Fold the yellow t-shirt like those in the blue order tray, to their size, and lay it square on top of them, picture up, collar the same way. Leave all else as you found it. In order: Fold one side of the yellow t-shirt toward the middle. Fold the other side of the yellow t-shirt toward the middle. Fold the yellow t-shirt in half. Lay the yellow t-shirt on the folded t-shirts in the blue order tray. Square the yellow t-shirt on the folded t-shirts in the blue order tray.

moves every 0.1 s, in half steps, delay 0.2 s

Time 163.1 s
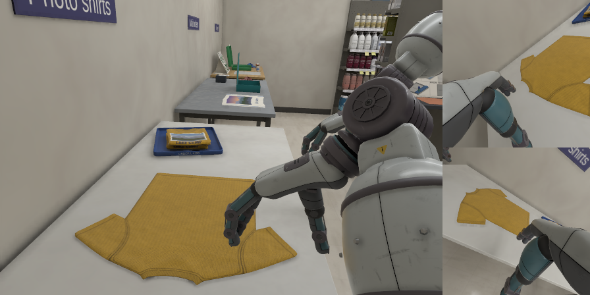C521 R585584453500600499402500521119t521486652i530630654m506630655e697460477 L526578355500600501598501479119t521514652i530370654m506370654e555588254

hold
R497496502500504500500
R492488503500508500500
R486480505500514500500
R483476508500516500500
R482474509500520500500
R480470510500522500500
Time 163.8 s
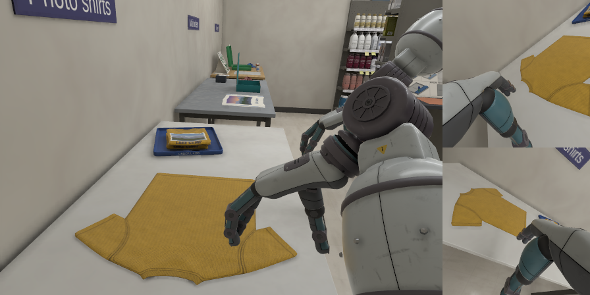C521 R582580455500600499404501529119t521486652i530630654m506630655e697459477 L526578355500600501598501479119t521514652i530370654m506370654e555588254

R478468511500522500500
R476466511500524500500
R474464512501526502500
R474462512501528502500
R474462512500528500500e473478491
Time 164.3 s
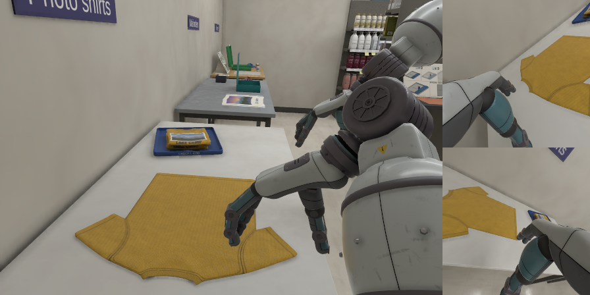C521 R576571458500600499414500550119t521486652i530630654m506630655e694457476 L526578355500600501598501479119t521514652i530370654m506370654e555588254

R474462512502528499500
R472460513502528499500
R472460513500528500500
R472462513500528500500
R475464514501526502500
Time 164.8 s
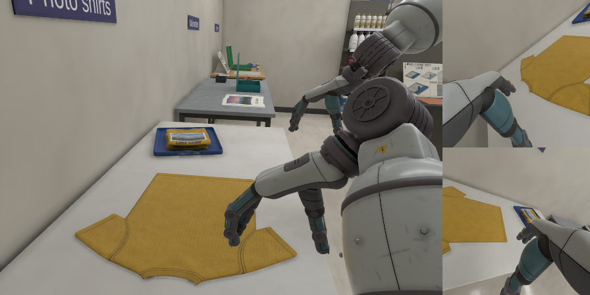C521 R570563460500600499427501568119t521486652i530630654m506630655e687452473 L526578355500600501598501479119t521514652i530370654m506370654e555588254

R477466513502524499500
R478466511502524499500
R479470509500522500500
R480472510501520502500e473474478
R483476511500518500500e478482484
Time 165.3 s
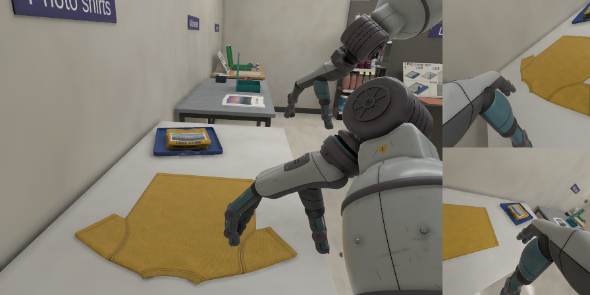C521 R564553464500600499445500584119t521486652i530630654m506630655e679445469 L526578355500600501598501479119t521514652i530370654m506370654e555588254

R486478508500516500500e484494495
R491486504500510500500e491504504
Re495504504
R498498501
hold
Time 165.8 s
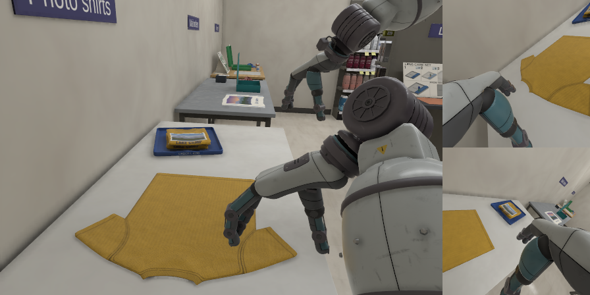C521 R561550465500600500453500588119t521486652i530630654m506630655e675444468 L526578355500600501598501479119t521514652i530370654m506370654e555588254

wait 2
B500498500
B501495501
B502492501
B503489502
B503486502
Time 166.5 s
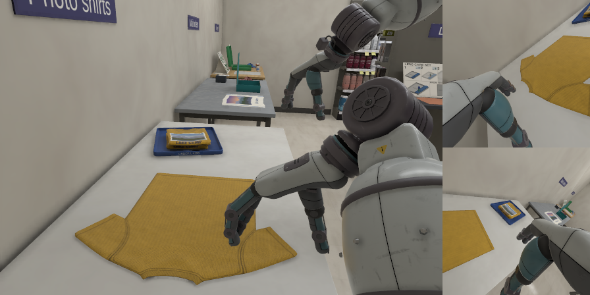C521 R561549466500600500453500588119t521486652i530630654m506630655e675444469 L526578356500600501598501479119t521514652i530370654m506370654e555588255

B504482503
B504479503
B505476504
B505474504
B506471505
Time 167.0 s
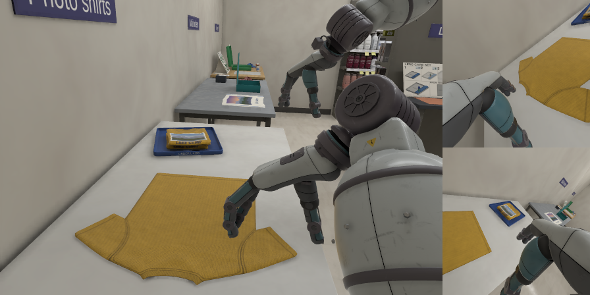C521 R559549473500600500452500588119t521486652i530630654m506630655e673444478 L526578363500600501598501480119t521514652i530370654m506370654e555588263

B507469505
B507467506
B508465506
B508463506
B508461506
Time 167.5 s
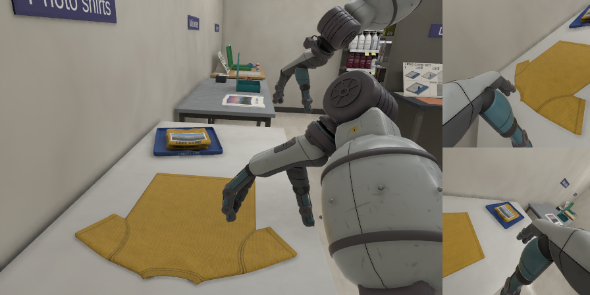C521 R557549487500600500451500587119t521486652i530630654m506630655e670444494 L525578376500600501598501482119t521514652i530370654m506370654e556588277

B508460506
B509459506
B509458507
B509457507
B509457507
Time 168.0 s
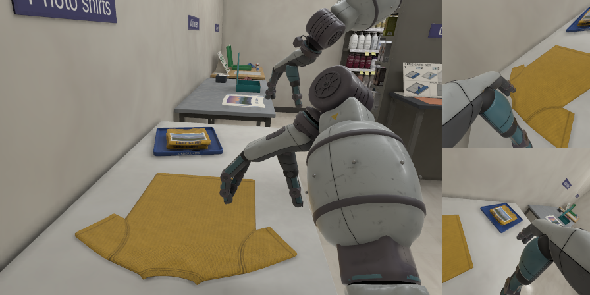C521 R553549505500600500449500586119t521486652i530630654m506630655e666444515 L524578393500600501599501484119t521514652i530370654m506370654e557588295

B509457507
B509458507
B509458507
B509459506
B509460506
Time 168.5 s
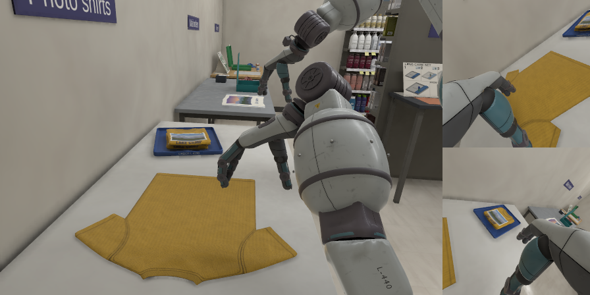C521 R548549525500600500446500584119t521486652i530630654m506630655e662444536 L522578413500600501599501487119t521514652i530370654m506370654e558588314

B509461506
B508462506
B508464506
B507466506
B507468505
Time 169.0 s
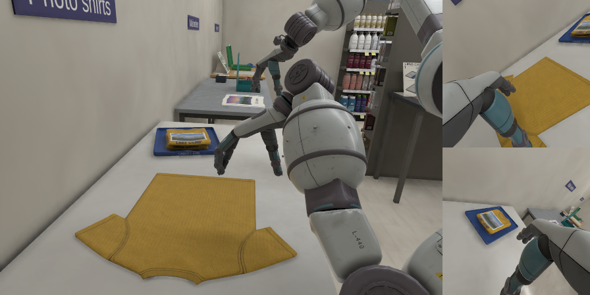C521 R544550541500600500445500583119t521486652i530630654m506630655e657444556 L520578428500600501599500489119t521514652i530370654m506370654e558588331

B506470505
B506473504
B505476504
B504479503
B504482503
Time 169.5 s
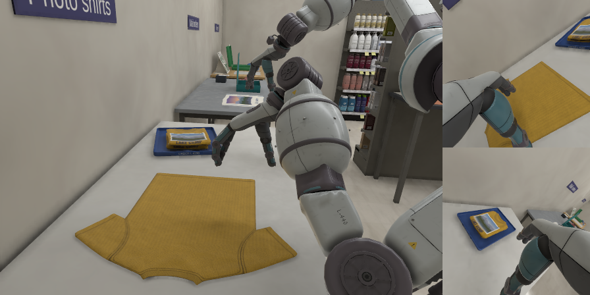C521 R540550554500600500443500582119t521486652i530630654m506630655e653444570 L518578441500600501600501490119t521514652i530370654m506370654e558588344

B503485503
B503488502
B502491501
B501494501
hold
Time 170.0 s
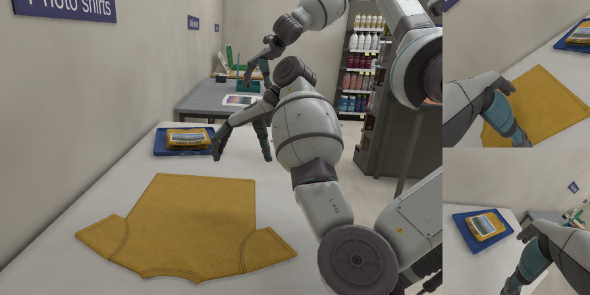C521 R538550561500600500443500582119t521486652i530630654m506630655e651444577 L517578448500600501600501491119t521514652i530370654m506370654e558588350

hold
hold
hold
hold
hold
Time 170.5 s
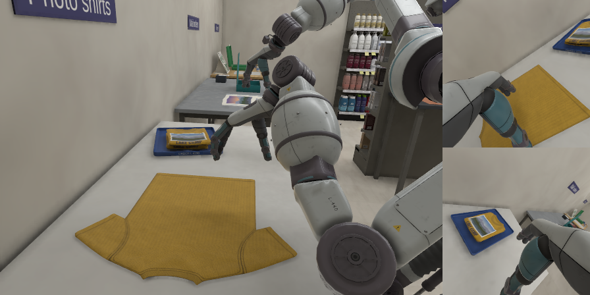C521 R538549561500600500443500582119t521486652i530630654m506630655e651444578 L517578448500600501600501492119t521514652i530370654m506370654e558588351

hold
hold
hold
Le494486489
Le485462474
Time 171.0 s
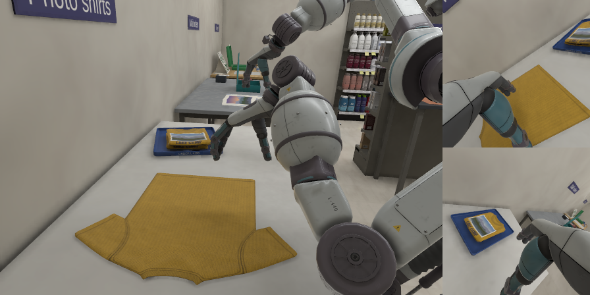C521 R538549561500600500443500582119t521486652i530630654m506630655e651444578 L517578448500600501600501491119t521514652i530370654m506370654e558588351

Le478442459
Le477434457
Le478432459
Le480430460
Le482428463
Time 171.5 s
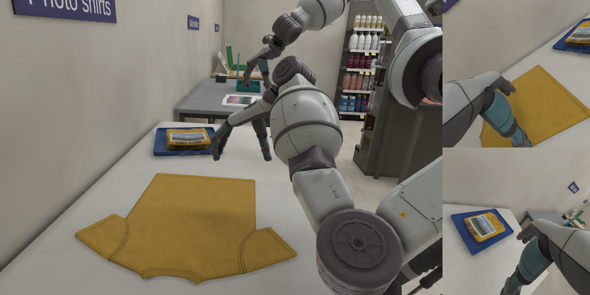C521 R538549561500600500443500582119t521486652i530630654m506630655e651444578 L517578448499600500600501491119t521514652i530370654m506370654e553575342

Le483426465
Le485426467
Le485426471
Le488426474
Le490424477
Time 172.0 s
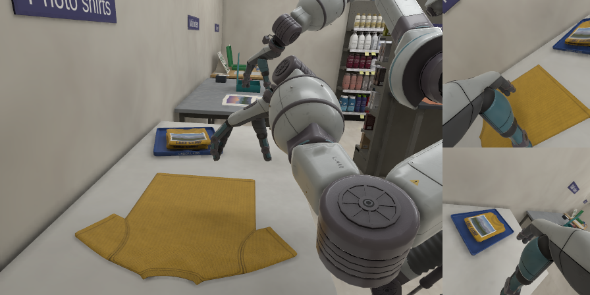C521 R538550561500600500443500582119t521486652i530630654m506630655e651444578 L517578448499600500600501491119t521514652i530370654m506370654e549556334

Le491424479
Le492422483
Le493426485
L499498498
hold
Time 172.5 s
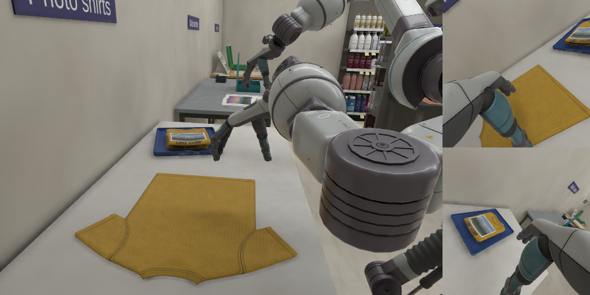C521 R538549561500600500443500582119t521486652i530630654m506630655e651444578 L517578448499600500600501491119t521514652i530370654m506370654e546537330

hold
hold
R488508491500496500500t500502501i500498501m500497500 L486504495t500498501i500502501m500503500
R477516483500494500500t500506501i500494501m500494500 L474506489t500494501i500506501m500506500
R468522474500492500500t500509501i500491501m500491500 L463510485t500491501i500509501m500509500
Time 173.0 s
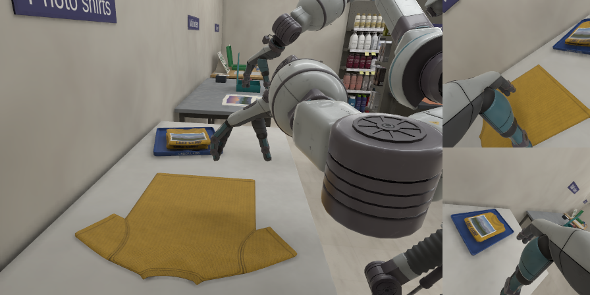C521 R537550560500600500441500581119t521488652i530628654m506629654e650444578 L516578448499600500600501491119t522512652i530372654m506371654e546536329

R464524472500490500500t500510501i500490500m500489500 L461512485t500490501i500510500m500511500e508498487
R461526469500488500500t500511500i500490500m500489500e454522510 L457514483t500489500i500510500m500511500e509498486
R459528469500488500500t500511500i500490500m500489500e453538521 L454514482t500489500i500510500m500511500e508500484
R456532468498488501500t500511500i500490500m500489500e448536514 L451516479t500489500i500510500m500511500
R452532466498486501500t500511500i500489500m500489500e446518498 L447516480t500490500i500511500m500511500
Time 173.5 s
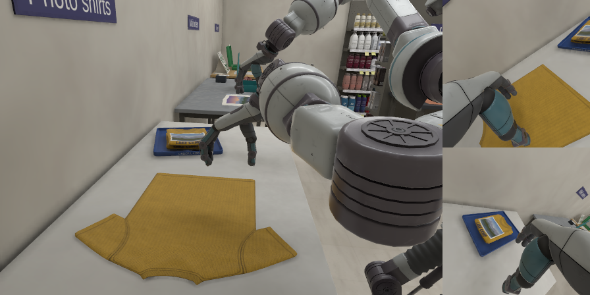C521 R528556554500600500435500576091t522502653i530614655m506614654e638448579 L506581444500600500600500491091t522498653i530386655m506386654e548536326

R448532459500486500500t500511500i500489500m500489500e440506488 L443516478t500489500i500511500m500511500
R446534456501484502500t500510500i500489500m500489500e436526496 L441520475t500490500i500511500m500511500
R443536455501484502500t500510500i500489500m500489500e436542506 L439520473t500490500i500511500m500511500
R443540458498484501500t500509500i500489500m500488500 L437520473t500491500i500510500m500510500
R440540455498484501500t500509500i500495500m500495500e434532492 L433518475t500492500i500505500m500505500
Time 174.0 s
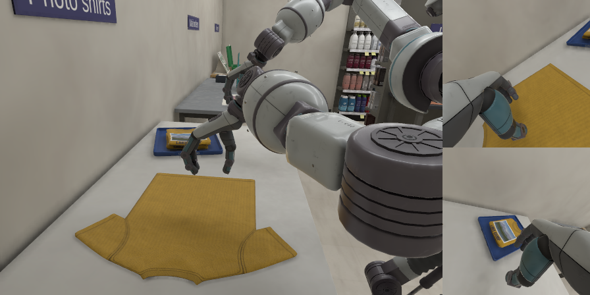C521 R515564544500600501426500567059t522518653i530597655m506597655e622453578 L492585438500600500600500491059t522482653i530403655m506403655e550537323

R439540453498482501500t500508500i500495500m500495500e435544497 L432520474t500498500i500504500m500504500
R437540450498482501500t500503500i500497500m500497500e436554501 L431522472t500497500
R436542453498482501500t500503500i500497500e437560503 L431524472t500499500i500503500
R435542451500480503500t500504499i500496499e437546490 L429522473t500493499i500505499m500503499
R435544451500480503500t500501500i500499500e438550487 L430522471t500499500i500499500m499500500
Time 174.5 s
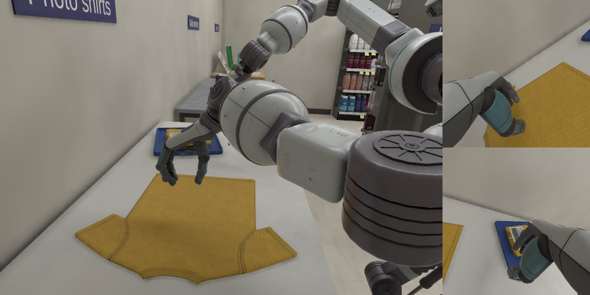C521 R500575532501600500417501555041t522527653i530588655m506588655e605464576 L475590432500600500600500491044t522475653i530411655m506410654e550539323

R436542448500482503500e439552486 L430520471i500498500m500499500
R437542450498482501500e440566490 L429520469
R436540453498482501500e443564488 L429520473500502500500
R438542454498482501500e449564489 L432522474
R439540453500482503500e454570492 L433520475
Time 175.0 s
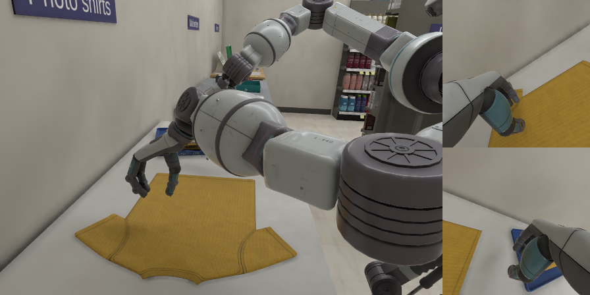C521 R482586518501600500408501540039t521528653i530587655m506588654e589478572 L455596424501600500600499490043t522474653i530410655m506410654e549541326

R440538455500482503500e453580491 L434520472
R443536458500484503500e457560483 L437518473
R446536458498484501500e459556479 L440518478
R448534459498484501500e461558479 L443518478
R451534462500486500500e462548473 L446518478
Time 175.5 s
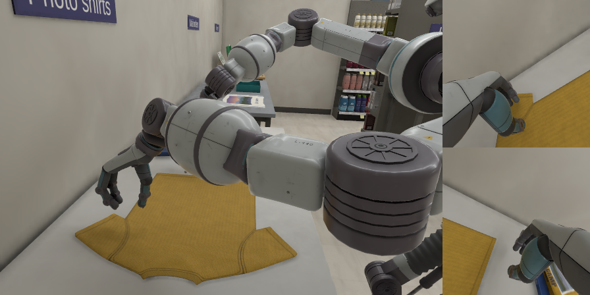C521 R468596507501600500403501525039t521528653i530587655m506588654e577493568 L439601418501600500600499490044t522474653i530410655m506410654e546542331

R452530466500488503500e463534468 L450516480
R456526466500488503500 L451514479
R461526469500488503500 L455512481
R463524471500488500500 L461512485
R466522475500490500500 L463510485
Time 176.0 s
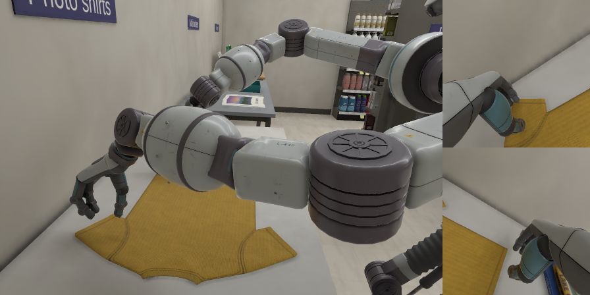C521 R458603499500600500401500516039t521528653i530587655m506588654e568502560 L428605413501600500600499490044t522474653i530410655m506410654e544543338

R471518479500492500500e483536485 L469508489e497504515
R483512488e493534498 L481506492e496498511
hold
R499496498500500503500 L498496501
hold
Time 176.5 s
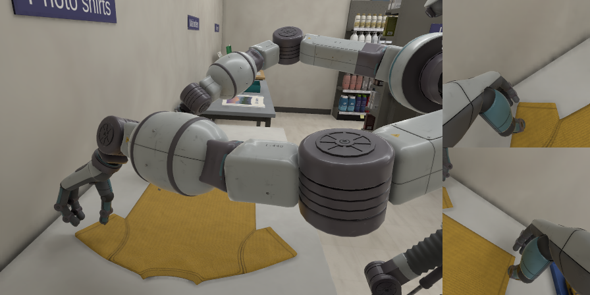C521 R451606495501600500401501510039t521528653i530587655m506588654e564508556 L421606411501600500600499490044t522474653i530410655m506410654e542544342

hold
R498508501 L500508500
R500516500500500503500 L500516500
R502522499 L498524501500500503500
R502524499 L498524501
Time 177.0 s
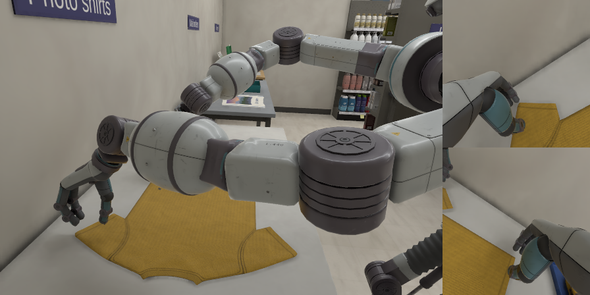C521 R452609495499600500401499510039t521528653i530587655m506588654e564509556 L421609411500600500600500490044t522474653i530410655m506410654e542545342

R500526500500500503500 L498526501500502503500
R500528500 L499528498
R502524499500500503500 L499526498
R500518500e498518501 L500520500501500502500
R502510499501500502500
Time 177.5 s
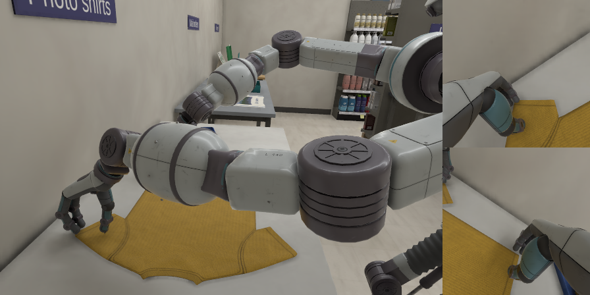C521 R452615494497600500401497510039t521528653i530587655m506588654e564512556 L421615411499600500599501489044t522474653i530410655m506410654e543548343

R501504502 L500504500
R500500500
hold
hold
R500502500
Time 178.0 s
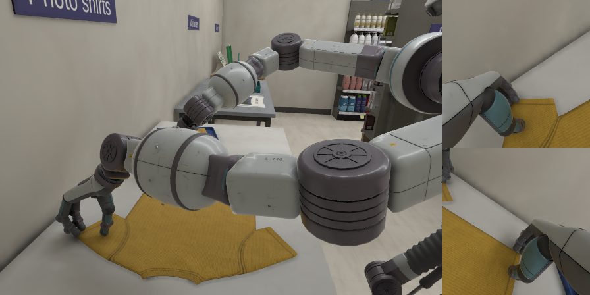C521 R452616495497600500401497510039t521528653i530587655m506588654e564514556 L421616411498600501599502489044t522474653i530410655m506410654e543549343

R500504500 L500504500
R500506500 L500506500
R500506500 L500508500
R500508500 L500508500
R500508500 L500510500
